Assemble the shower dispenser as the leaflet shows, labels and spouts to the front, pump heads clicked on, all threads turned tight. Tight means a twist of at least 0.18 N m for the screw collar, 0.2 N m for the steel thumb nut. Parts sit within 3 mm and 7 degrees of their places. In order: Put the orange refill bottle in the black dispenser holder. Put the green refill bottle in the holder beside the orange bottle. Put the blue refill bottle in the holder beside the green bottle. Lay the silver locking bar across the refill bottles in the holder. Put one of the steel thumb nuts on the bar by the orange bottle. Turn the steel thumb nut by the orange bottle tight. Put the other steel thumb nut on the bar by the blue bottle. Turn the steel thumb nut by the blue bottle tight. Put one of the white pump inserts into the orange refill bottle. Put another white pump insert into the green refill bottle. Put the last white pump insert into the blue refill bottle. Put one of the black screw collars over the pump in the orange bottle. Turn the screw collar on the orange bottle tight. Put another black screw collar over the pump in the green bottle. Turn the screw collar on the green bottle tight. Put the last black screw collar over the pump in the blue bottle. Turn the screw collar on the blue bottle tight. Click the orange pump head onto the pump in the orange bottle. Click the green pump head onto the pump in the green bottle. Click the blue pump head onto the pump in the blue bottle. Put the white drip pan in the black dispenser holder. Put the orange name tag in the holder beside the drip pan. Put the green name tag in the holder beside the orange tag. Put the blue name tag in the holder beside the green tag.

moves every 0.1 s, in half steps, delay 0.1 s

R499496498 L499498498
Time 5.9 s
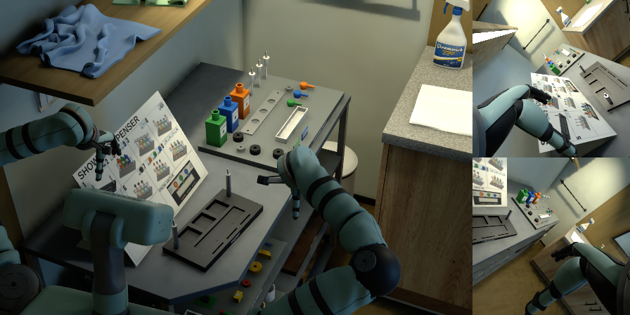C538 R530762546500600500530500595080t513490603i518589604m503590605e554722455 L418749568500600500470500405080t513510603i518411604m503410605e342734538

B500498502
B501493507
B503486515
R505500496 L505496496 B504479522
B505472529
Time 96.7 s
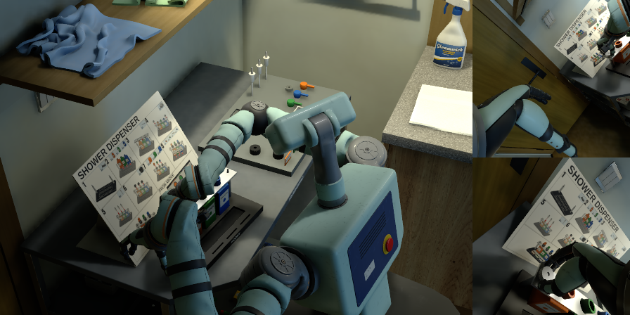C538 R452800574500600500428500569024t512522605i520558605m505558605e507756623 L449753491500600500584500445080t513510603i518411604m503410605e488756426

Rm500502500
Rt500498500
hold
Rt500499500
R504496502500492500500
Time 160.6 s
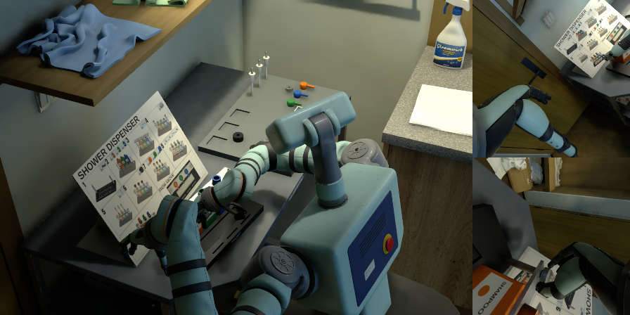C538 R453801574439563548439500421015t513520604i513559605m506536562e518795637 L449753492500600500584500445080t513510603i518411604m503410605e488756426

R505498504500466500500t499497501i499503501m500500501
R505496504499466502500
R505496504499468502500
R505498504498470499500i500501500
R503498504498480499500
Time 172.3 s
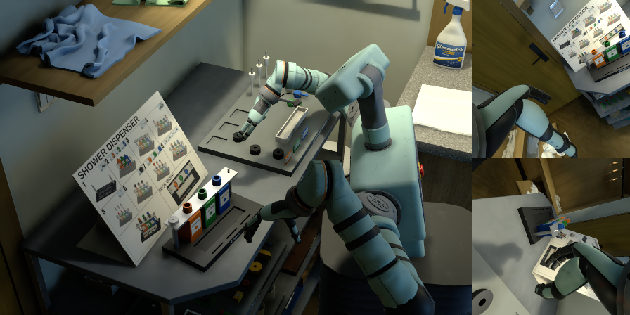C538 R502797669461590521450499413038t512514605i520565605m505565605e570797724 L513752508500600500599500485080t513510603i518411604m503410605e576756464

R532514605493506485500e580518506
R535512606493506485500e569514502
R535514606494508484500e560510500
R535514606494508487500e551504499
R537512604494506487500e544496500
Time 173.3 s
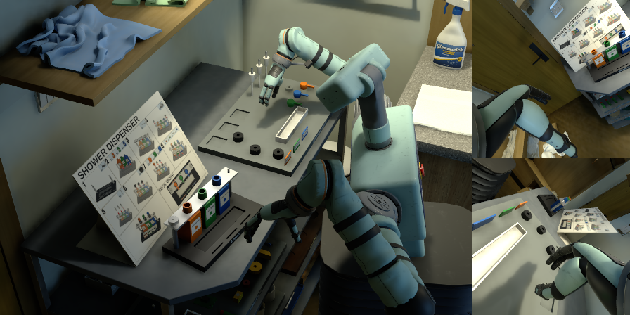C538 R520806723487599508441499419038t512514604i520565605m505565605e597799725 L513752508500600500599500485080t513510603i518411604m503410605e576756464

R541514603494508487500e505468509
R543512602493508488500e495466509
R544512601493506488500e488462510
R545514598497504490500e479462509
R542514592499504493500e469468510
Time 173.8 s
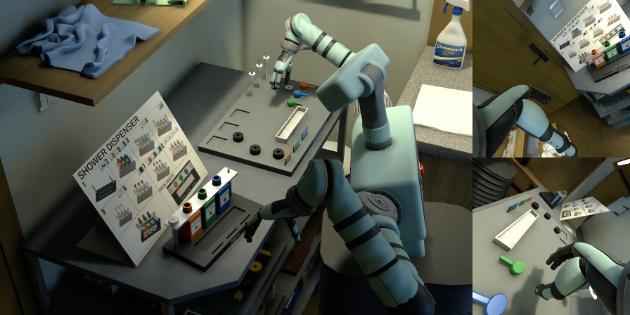C538 R532811754498600500437499423038t512514604i520565605m505565605e596789728 L513752508500600500599500485080t513510603i518411604m503410605e576756464

R535510574500502497500
R529510554
R517516530
R508522509
R503516500
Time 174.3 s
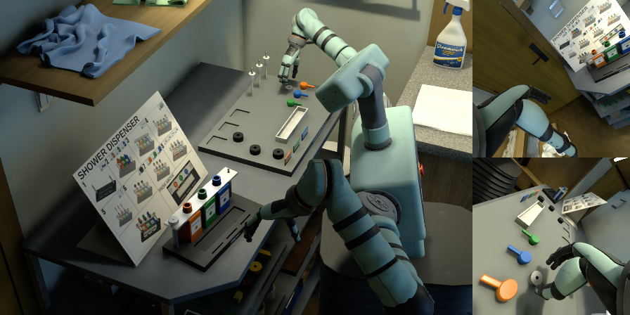C538 R538815766499600499436499423038t512514604i520565605m505565605e591785729 L513752508500600500599500485080t513510603i518411604m503410605e575756464

hold
hold
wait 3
R500496497
hold
R502496496
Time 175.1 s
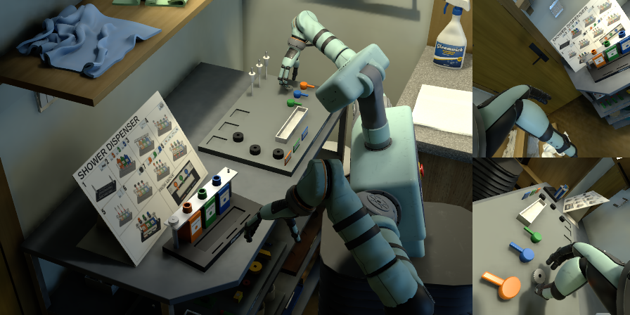C538 R538816766500600500436500423038t512514604i520565605m505565605e590787728 L513752508500600500599500485080t513510603i518411604m503410605e575756464

hold
hold
R502510496
R502522493t500503500i500498500m500497500
R502526496t500509500i500492500m500492500
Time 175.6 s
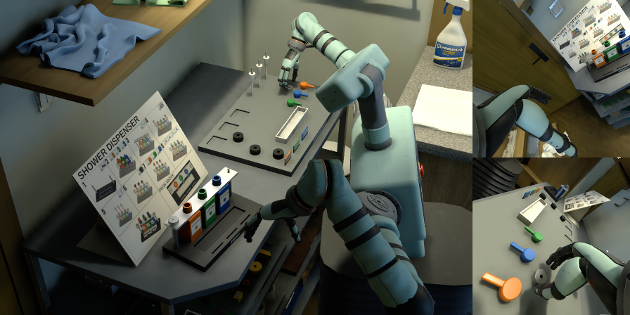C538 R538819766500600500436500423037t512514604i520564605m505564605e591789728 L513752508500600500599500485080t513510603i518411604m503410605e575756464

R500522497t501503500i500498500m500499500
R500510497t501514497i500494499m500494498
R503500497t500503500i500497500m500496500
Rt500503500
Rt500501500m501500500
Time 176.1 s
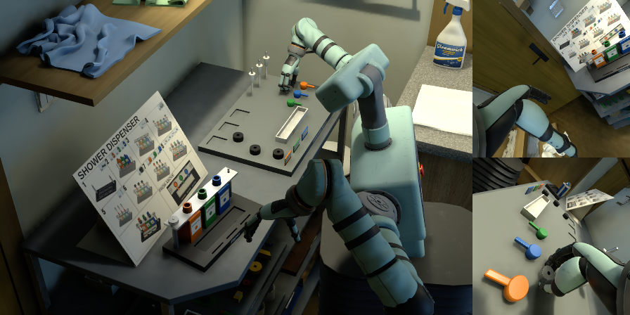C538 R538823765500600500436500423022t513523604i520558605m505557605e591791728 L513752508500600500599500485080t513510603i518411604m503410605e575756464

Rt502517495i499493498m500494497
Rt502522492i499491497m500491496
R502494499t502519493
R499480496t502519493i499489497m500490497
R497466487t502517494
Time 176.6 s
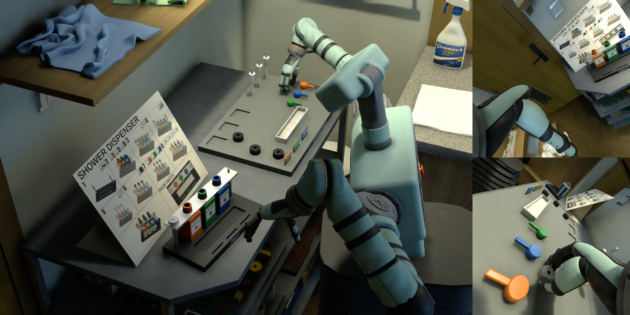C538 R538822765500600500436499423018t513526603i520557605m505557604e591791728 L513752508500600500599500485080t513510603i518411604m503410605e575756464

R491464471502498499500i498490497
R485468450500494500500t502516495i498491498m499492497
R476472429498492501500
R469474412498490501500t501517494m500491497e516518494
R467478403498488501500t501518493i499490497
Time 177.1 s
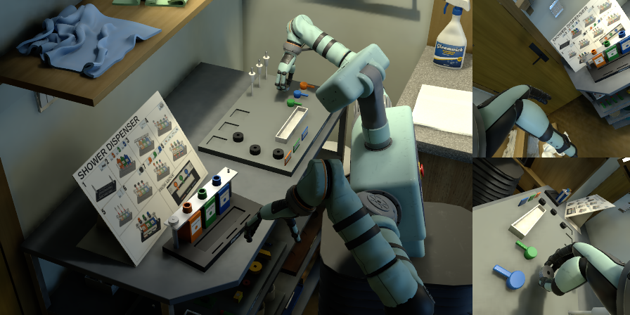C538 R532814750500600501440501420018t513526604i520557605m505556605e597791727 L513752508500600500599500485080t513510603i518411604m503410605e575756464

R465478401498488501500
R465480401497488500500t501517494m500492497
R464478400497488500500t502516495i499491498
R465478401498488501500t502515495e480504501
R465478401497488503500i498492498e473506502
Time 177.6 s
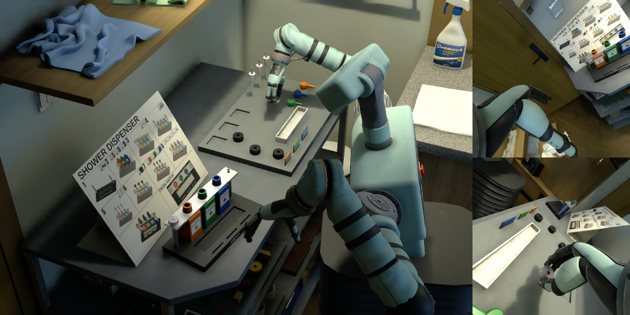C538 R522809723500600501450501413018t513526604i521557605m505556605e596792727 L513752508500600500599500485080t513510603i518411604m503410605e576756464

R465480401497490503500t501514495m499493497e466500502
R464480403498490501500i498493498e461494503
R465476401498488501500t501513496e453490503
R465478401496488501500t501515495i499492498
R464478403496488501500t502517494i499491497m501493497
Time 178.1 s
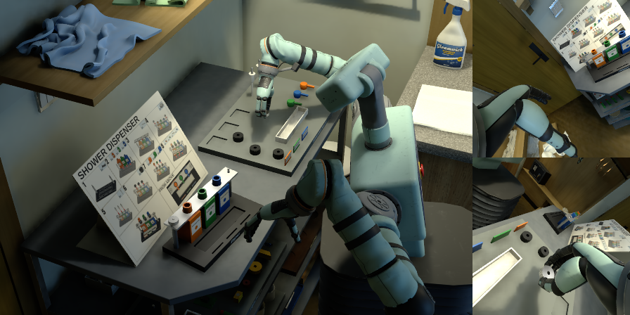C538 R514804699501600501459501409018t513525604i519557605m504556604e588790728 L513752508500600500599500485080t513510603i518411604m503410605e576756464

R464478403498488501500
R465478401500490503500m500492497e421498490
R465478401497490503500t501518494
R463478401497488503500i499490497
R464476403497488503500t502519493m500491497
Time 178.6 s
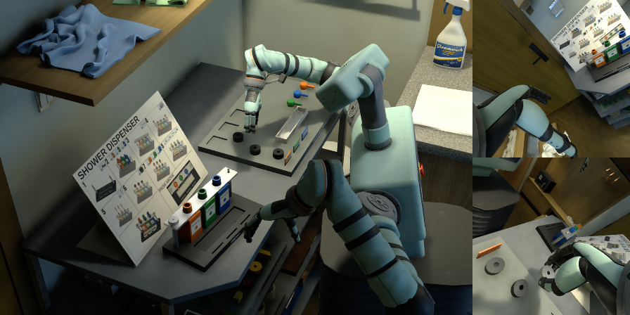C538 R503799670501600501470501405018t513526604i520557605m505556604e563787725 L513752508500600500599500485080t513510603i518411604m503410605e576756464

R465476401497488503500e404506460
R465478401498490501500t502518494e404508452
R463478401498490501500
R464478403497490503500
R466478406498492504500t501517494i499491498m500492497
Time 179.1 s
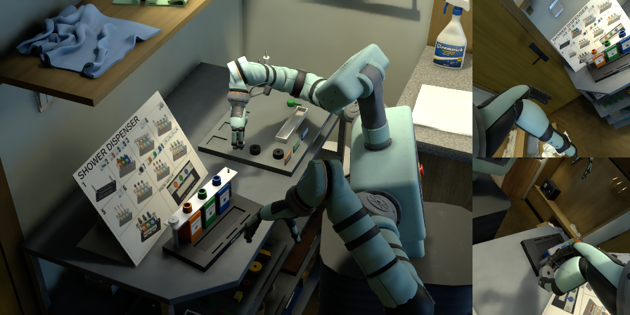C538 R493794643501600500480500402018t513526604i520556605m505556604e538786711 L513752508500600500599500485080t513510603i518411604m503410605e576756464

R470480413500494503500t501516494i499492498
R477486431m500493497
R483492452t501515495
R492506475e482518476
R499518493e498526488
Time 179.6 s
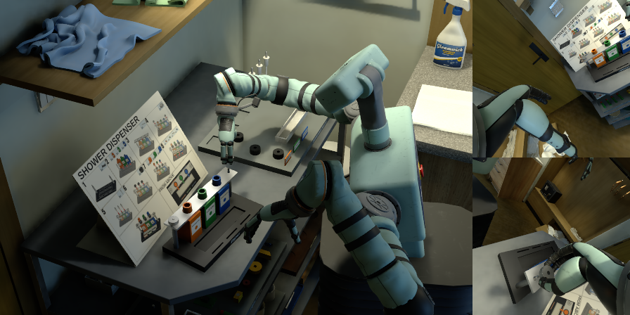C538 R487793626500600500483500402018t513526604i521557605m505556604e526785700 L513753507500600500599500485080t513510603i518411604m503410605e576756464

R502514499t501510497i499495499m500495499
hold
hold
hold
hold
hold
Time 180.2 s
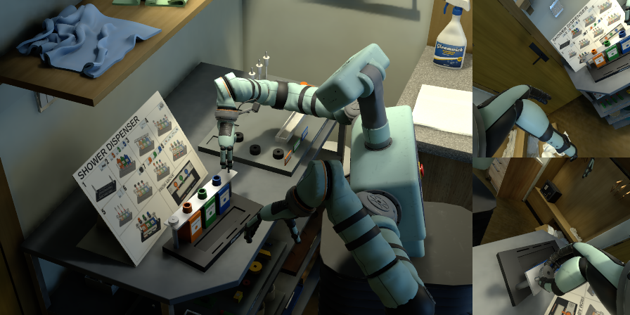C538 R487795626500600500483500402019t513525604i521557605m505557605e527787699 L513753507500600500599500485080t513510603i518411604m503410605e576756464

hold
hold
R503498503
R504498505
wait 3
R501504502
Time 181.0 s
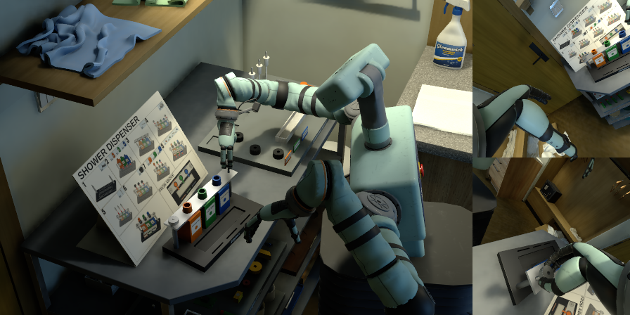C538 R487795626500600500483500402019t513525604i521557605m505557605e527787700 L513753507500600500599500485080t513510603i518411604m503410605e576756464

R500512503500498500500
R501514502
R501512502
R501512502
R504510502
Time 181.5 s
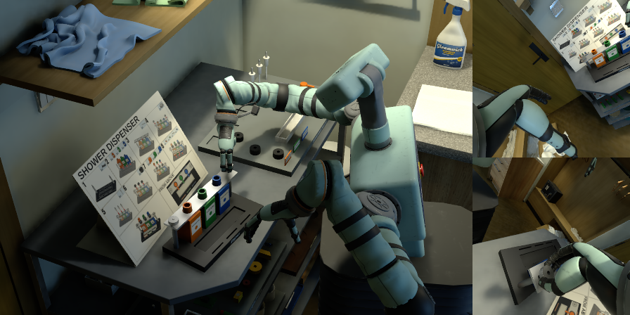C538 R487799627500600500483500401019t513525604i521557605m505557605e528790699 L513753507500600500599500485080t513510603i518411604m503410605e576756464

R504504502
hold
Ri498494498m500493497
hold
R501498502500508500500t502511497
R503498503500546500500t502514496i499492498m500493497
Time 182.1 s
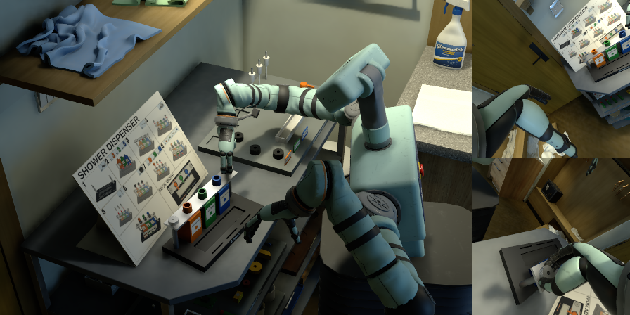C538 R487800626500600500483500402019t513525604i520557605m505556605e528791700 L513753507500600500599500485080t513510603i518411604m503410605e576756464

R505498503501588502500t502516495m500492497e519484529
R505496503500606500500t502517494i499491498
R504496502500608500500t502519493i499489497m500490496e499450511
R504498502498610501500
R506498501498610501500t501514495i499492498m500493497
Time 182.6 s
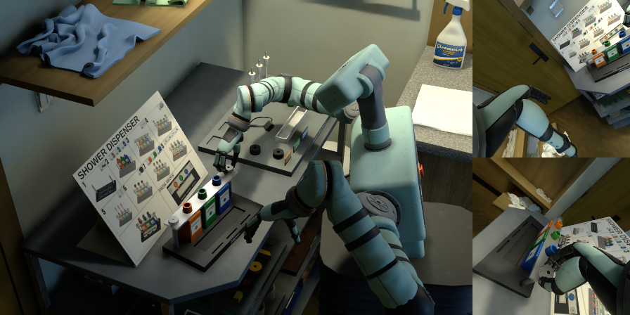C538 R487800626501600501414501448018t514526604i520557605m505556604e529779704 L513752507500600500599500485080t513510603i518411604m503410605e576756464

R504498499500610500500t500505499i499497500m500498500
R503496500500602500500t500499500i499501500m500501500
R504496502501570502500t500499500i499501500
Rt501498500i500502500m500502500
R501496502500468500500t501498500i500503500m500502500e507544518
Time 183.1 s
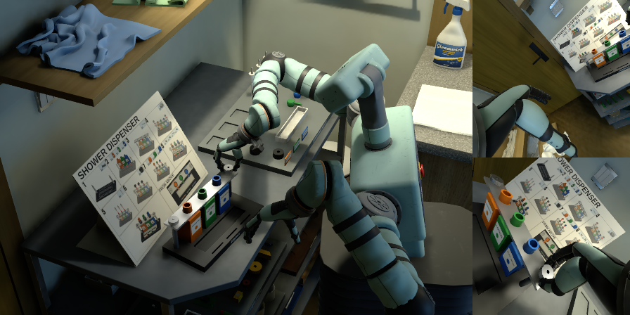C538 R487800626500600500404500527021t513524604i520559605m506558605e522759694 L513753507500600500599500485080t513510603i518411604m503410605e576756464

R498496501500416500500t501498500
R498496504500396500500i500501500m500501500e536614550
R501496504500390500500i500499500
R501498502498390501500t500497500
R500498500498390501500t499500501i500497500m500498501e514572501
